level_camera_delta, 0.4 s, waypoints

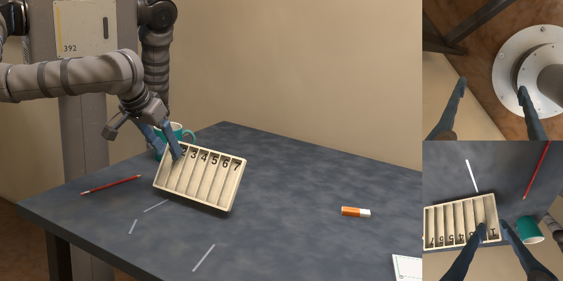R -89 438 1102, 36 84 42, -79 3 61, 33. L -146 1109 1622, 6 99 -11, -99 4 -17, 124. Camera 1393, 1 35 94, 100 -3 0

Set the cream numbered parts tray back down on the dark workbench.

R538524476449489529488
